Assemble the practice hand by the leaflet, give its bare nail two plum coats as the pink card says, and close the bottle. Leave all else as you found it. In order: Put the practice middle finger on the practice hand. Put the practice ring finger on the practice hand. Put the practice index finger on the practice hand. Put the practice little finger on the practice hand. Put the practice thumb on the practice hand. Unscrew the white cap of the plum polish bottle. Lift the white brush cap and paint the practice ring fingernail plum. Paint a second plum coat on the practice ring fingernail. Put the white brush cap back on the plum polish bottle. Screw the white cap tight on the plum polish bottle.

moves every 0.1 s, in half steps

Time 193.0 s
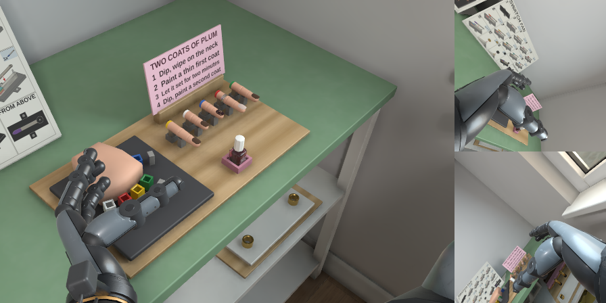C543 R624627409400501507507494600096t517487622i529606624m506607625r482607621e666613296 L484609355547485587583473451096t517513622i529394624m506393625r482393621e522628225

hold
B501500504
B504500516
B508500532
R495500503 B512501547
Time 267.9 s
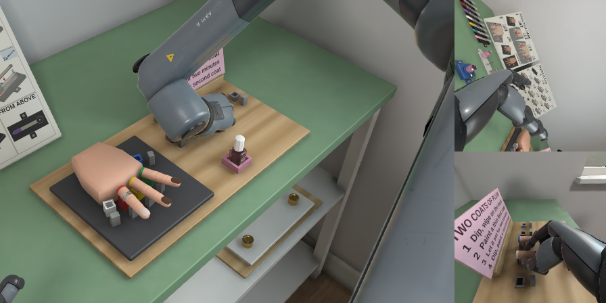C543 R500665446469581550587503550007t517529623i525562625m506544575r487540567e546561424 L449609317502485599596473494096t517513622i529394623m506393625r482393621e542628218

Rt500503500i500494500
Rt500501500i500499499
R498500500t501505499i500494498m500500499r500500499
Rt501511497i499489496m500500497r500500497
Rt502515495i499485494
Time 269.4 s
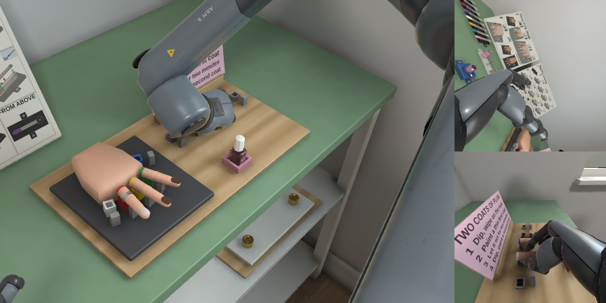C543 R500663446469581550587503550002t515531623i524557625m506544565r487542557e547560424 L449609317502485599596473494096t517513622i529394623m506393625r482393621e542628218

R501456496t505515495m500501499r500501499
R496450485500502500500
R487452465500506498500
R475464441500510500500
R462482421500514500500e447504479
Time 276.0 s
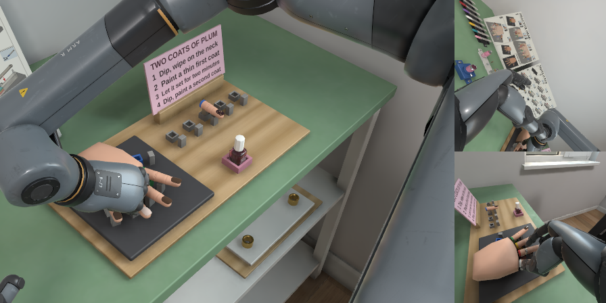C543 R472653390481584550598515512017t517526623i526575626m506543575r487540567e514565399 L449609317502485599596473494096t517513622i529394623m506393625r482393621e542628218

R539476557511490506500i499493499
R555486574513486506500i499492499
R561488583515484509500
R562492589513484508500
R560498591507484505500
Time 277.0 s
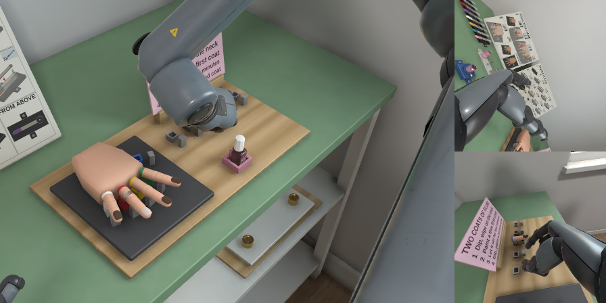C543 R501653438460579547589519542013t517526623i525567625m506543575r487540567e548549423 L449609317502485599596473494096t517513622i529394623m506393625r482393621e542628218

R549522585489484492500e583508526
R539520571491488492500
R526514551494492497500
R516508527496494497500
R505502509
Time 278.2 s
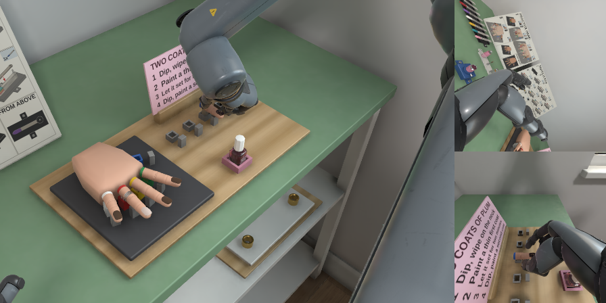C543 R509658452460583539585518549013t517526623i525567625m506543575r487540567e562550427 L449609317502485599596473494096t517513622i529394623m506393625r482393621e542628218

R495514517
R498520514500502502500
R499524508
R497524504
R500520500
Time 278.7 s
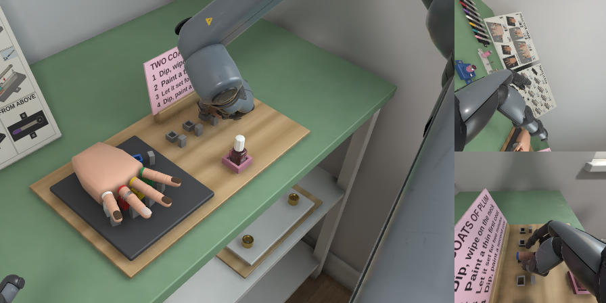C543 R508664455459583539586520547013t517526623i525567625m506543575r487540567e560553427 L449609317502485599596473494096t517513622i529394623m506393625r482393621e542628218

R500512500
R500504500
hold
hold
Rt500503500i499496500
hold
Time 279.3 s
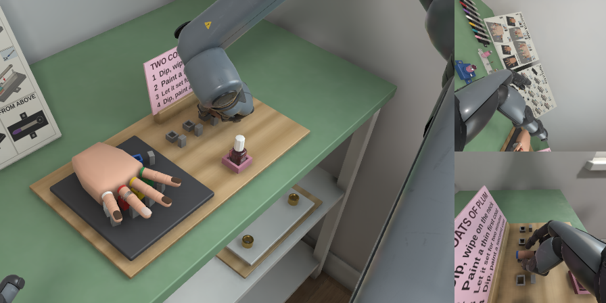C543 R508665455459583539586520548010t517527623i525565625m506543575r487540567e559554427 L449609317502485599596473494096t517513622i529394623m506393625r482393621e542628218

R502498500t500503500i499496500
Rt500504500i499495500
hold
Rt500504500i499495500
Rt501501499i500498499
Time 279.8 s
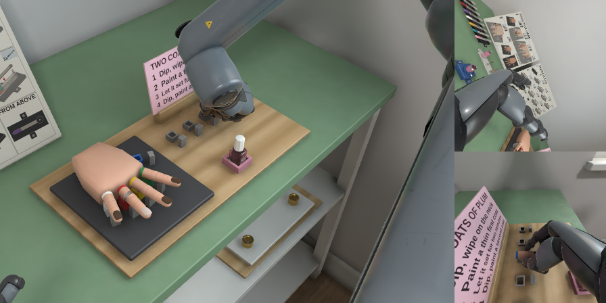C543 R508665455459583539586520548004t516531624i525560625m506543575r487540567e559554427 L449609317502485599596473494096t517513622i529394623m506393625r482393621e542628218

Rt501507498i499493497m500500499r500500498
Rt502513496i499488495m500500497r500500497
Rt502514496i499487495
Rt502514496i499487495m500500497r500500497
Rm500500497r500500497
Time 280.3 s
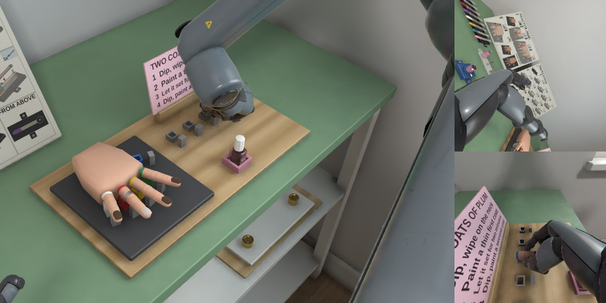C543 R508665455459583539586520548002t516532623i525558624m506544571r487541563e559554427 L449609317502485599596473494096t517513622i529394623m506393625r482393621e542628218

Rm500500497r500500497
Rm500500497r500500497
hold
Rm500500497r500501497
R500494500
R500482500m500500497r500501498
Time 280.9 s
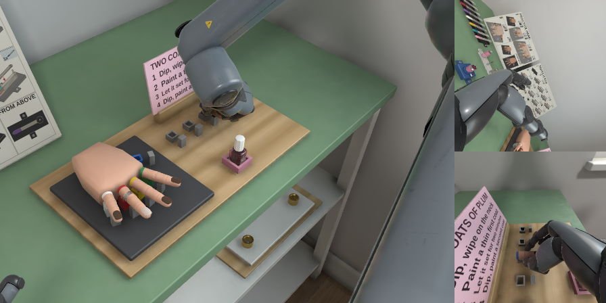C543 R508664455459583539586520548002t516533623i525558624m506544566r487541558e559554427 L449609317502485599596473494096t517513622i529394623m506393625r482393621e542628218

R500468498
R501456496500498500500
R496450487500490500500t504513496i499487495m500501499r500501499e538478500
R488454474500478500500e540482501
R481466466500470500500
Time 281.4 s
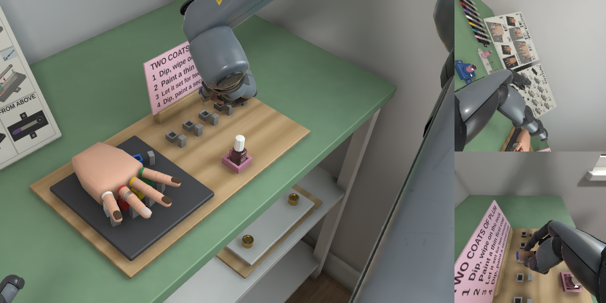C543 R508654453457583537583520552002t516533623i525558624m506544564r486542557e568549427 L449609317502485599596473494096t517513622i529394623m506393625r482393621e542628218

R478482464502464500500
R476494464502464500500
R475500465500464500500
R475500465500464500500
R478500464500464500500
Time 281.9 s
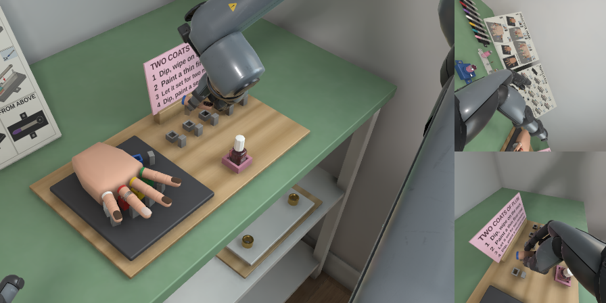C543 R500651442447582519558519579002t516533623i525558624m506545564r486543556e570546427 L449609317502485599596473494096t517513622i529394623m506393625r482393621e542628218

R478500464500464500500
R477500466500464500500
R477498468500464500500
R475498465500464500500
R473500465500464500500
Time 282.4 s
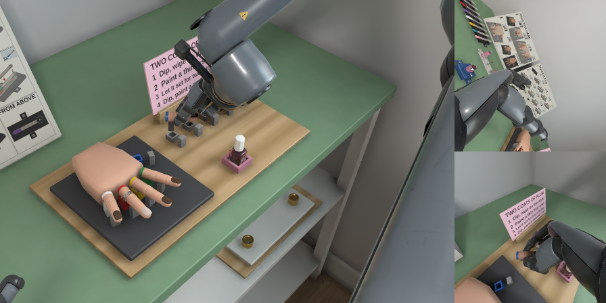C543 R493650431444583501528518594002t516533623i525558624m506545564r486543556e572546426 L449609317502485599596473494096t517513622i529394623m506393625r482393621e542628218

R474500463500464500500e492492497
R473502467500468500500
R474504473500472500500
R473508479500478502500
R472512483500482502500
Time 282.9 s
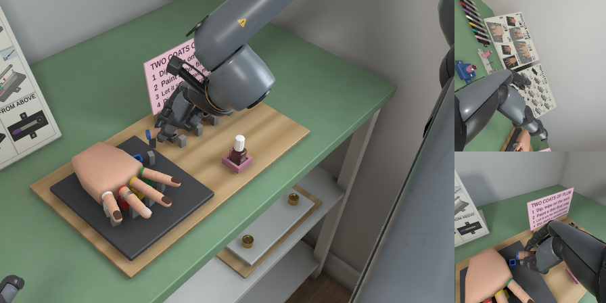C543 R486652422446583485500518598002t516533623i525558624m506545564r486543556e568545426 L449609317502485599596473494096t517513622i529394623m506393625r482393621e542628218

R474514488500486500500
R475516490500492500500
R483512495500496500500
R492504497
hold
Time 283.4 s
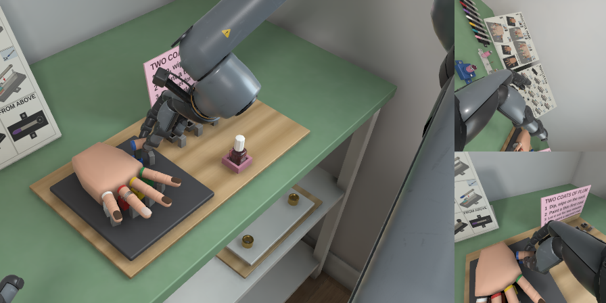C543 R480655420447583481492518598002t516533623i525558624m506545564r486543556e563547426 L449609317502485599596473494096t517513622i529394623m506393625r482393621e542628218

hold
hold
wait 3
R500502502
R497502506498500498500
R495504507495502495500
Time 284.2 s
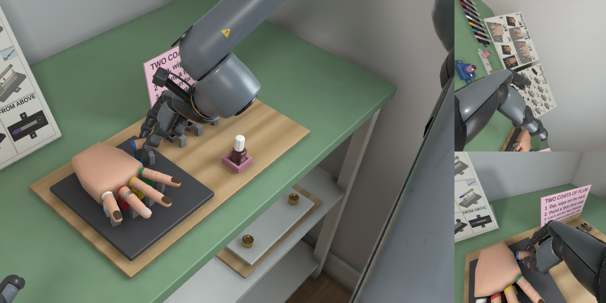C543 R480655420448583480492518598002t516533623i525558624m506545564r486543556e562547426 L449609317502485599596473494096t517513622i529394623m506393625r482393621e542628218

R493506507495502493500
R495506505
R499506504
R502506502
R500506500
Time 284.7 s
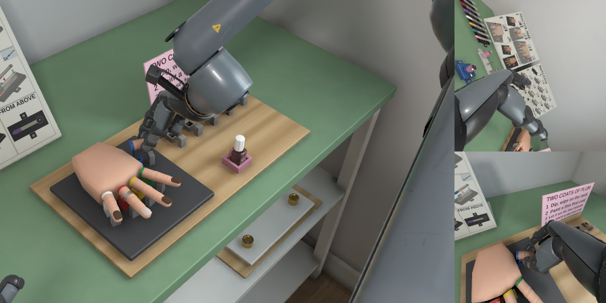C543 R479657422450584479494521598002t516533623i525558624m506545564r486543556e561547426 L449609317502485599596473494096t517513622i529394623m506393625r482393621e542628218

R500506498
R500508498
R500510500
R500510500
R500508500
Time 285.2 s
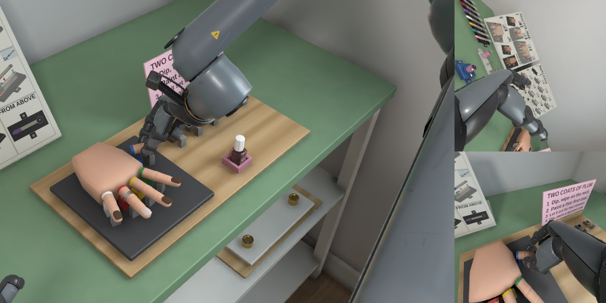C543 R479659421450584479494521598002t516533623i525558624m506545564r486543556e559549426 L449609317502485599596473494096t517513622i529394623m506393625r482393621e542628218

R500510500
R500510500
R500510500
R498508500
hold
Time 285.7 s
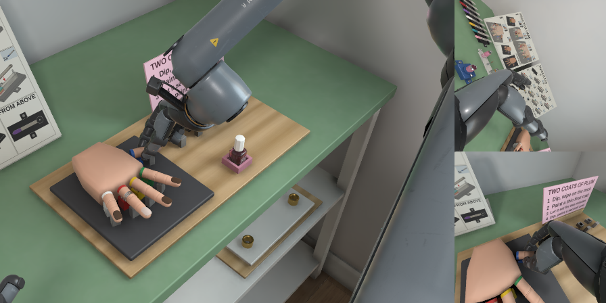C543 R479661421450584479494521598002t516532623i525558624m506545564r486543556e558550426 L449609317502485599596473494096t517513622i529394623m506393625r482393621e542628218

hold
hold
R500500502
hold
R498502500t505514496
